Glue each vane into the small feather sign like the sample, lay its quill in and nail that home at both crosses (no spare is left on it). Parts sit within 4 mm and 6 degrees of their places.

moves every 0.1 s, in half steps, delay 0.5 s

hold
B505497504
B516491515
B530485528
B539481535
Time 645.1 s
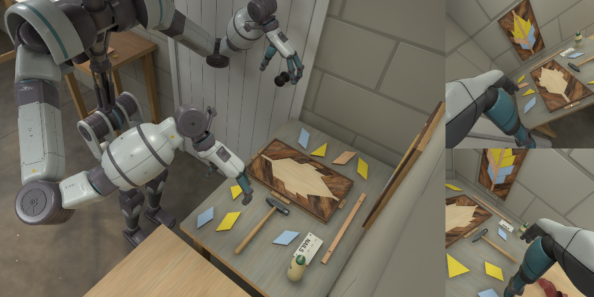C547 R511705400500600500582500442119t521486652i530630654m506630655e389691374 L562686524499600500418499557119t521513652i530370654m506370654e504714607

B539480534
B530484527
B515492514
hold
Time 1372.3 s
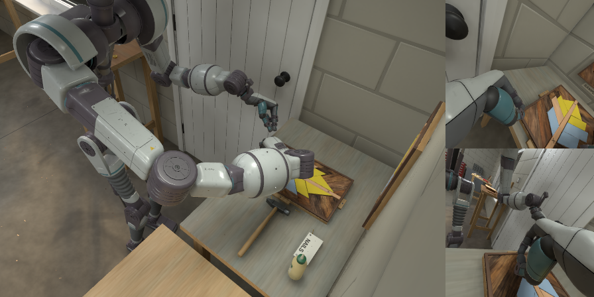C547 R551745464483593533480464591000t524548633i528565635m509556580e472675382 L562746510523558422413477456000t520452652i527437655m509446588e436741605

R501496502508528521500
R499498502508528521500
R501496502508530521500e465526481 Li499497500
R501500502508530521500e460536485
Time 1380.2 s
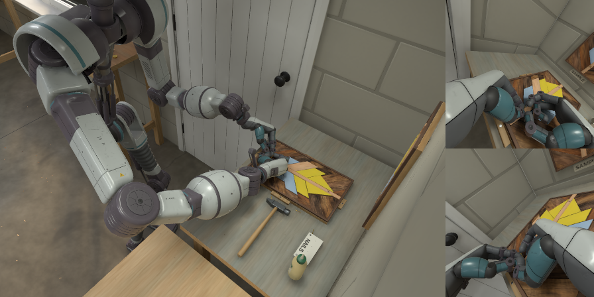C547 R559751475498545589600510497003t524541633i527575635m509554593e448684365 L557753479524558422413477456000t521449653i525433656m509446588e436751578

R496500501 Lt501499500m500500503
R496500501t501499501
R496500501 Lt501497499i501502499m500500499
R496500501 Lt501498499i501501499
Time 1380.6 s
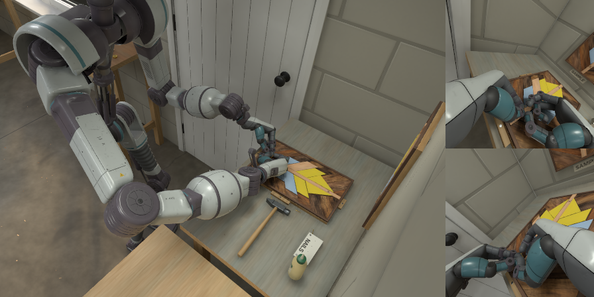C547 R559751475498545589600510497003t524541633i527575635m509554593e448684365 L557753479524558422413477456000t520450653i525435655m509446589e436751578

R496500501 Lm500500499
R496500501t500498501 Lt501499499i500499500
R496500501 Lm500500501
hold
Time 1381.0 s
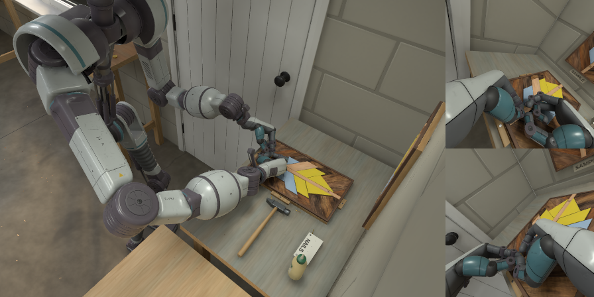C547 R558751475498545589600510497002t524542633i527575635m509554593e447684364 L557753479523558422413477456000t520450653i525434655m509446591e436751578

hold
Lt500498500i499497501m500500499
L499500498t501497500i500498500m500500498
Li500499500
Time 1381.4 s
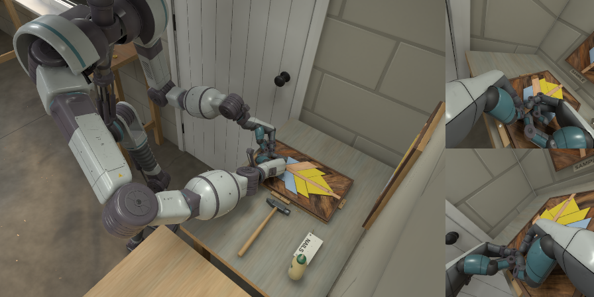C547 R557751475498545589600510497003t524541633i527575635m509554593e447684364 L557753479523558422413477456000t520451652i526436655m509446590e436751578

Lt501497500
Li500502500m500500499
Li500503499
hold
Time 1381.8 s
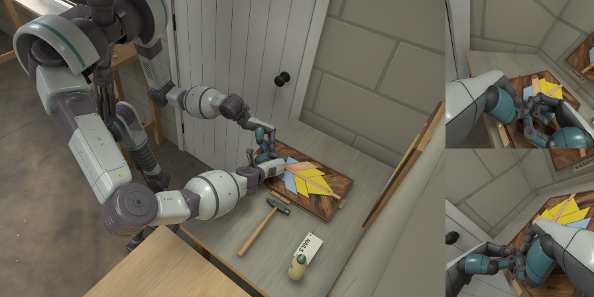C547 R557751475498545589600510497004t524540633i527575635m509554593e447684364 L557753478523558422413477456000t520450652i526435655m509446590e436751578

Lm500500499
L500502500
L501502502
R501500502t499500500 Lt501498499i500503499
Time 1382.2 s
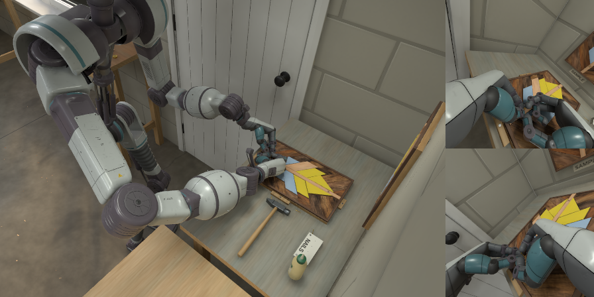C547 R557751475498545589600510497004t524540634i527575635m509554593e447684364 L557753478523558422413477456000t520449653i526433656m509446589e436751578

R499500504 L501500502
Rt500501500
R499500502 L501500502
Lt501498500
hold
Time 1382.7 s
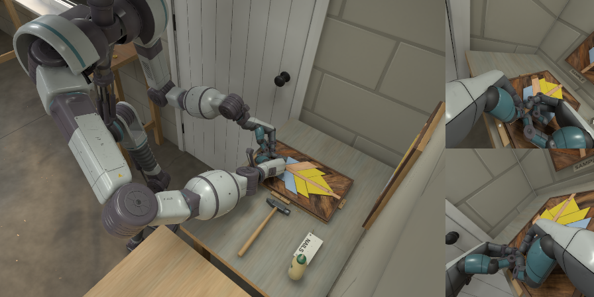C547 R557751475498545589600510497004t524540634i527575635m509554593e447684364 L557753479523558422413477456000t521449653i526433655m509446588e436751578

Lt501499499
Li501502499
hold
L498500501
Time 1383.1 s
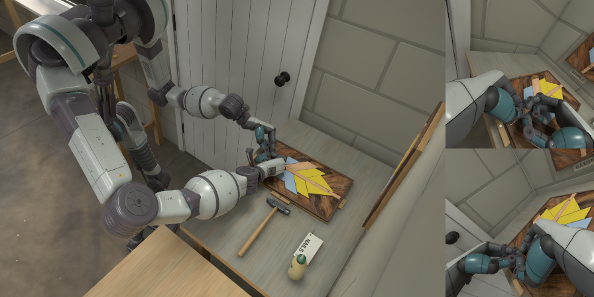C547 R557751475498545589600510497003t524541633i527575635m509554593e447684364 L557753479523558422413477456000t520449653i525433655m509446588e435751578

L496500499i500502500
hold
L498500499i500502500
Rt500500499 Lt500499501
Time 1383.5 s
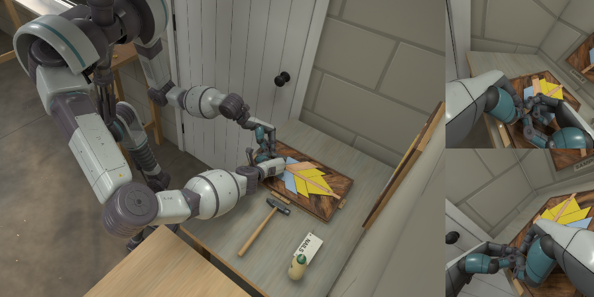C547 R557751475498545589600510497003t524541634i527575635m509554593e447684364 L557753479523558422413477456000t520450652i526433655m509446588e435751578

hold
Li500502499
hold
R500498500t500500501 Lt501498500
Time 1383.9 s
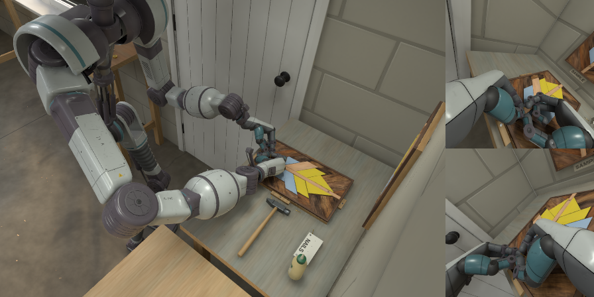C547 R557751475498545589600510497003t524541633i527575635m509554593e447684364 L557753479524558422413477456000t521448651i526435655m509446588e435751578

R503498497
R505498494 Li500503500
Lt501497499
Lt501498499
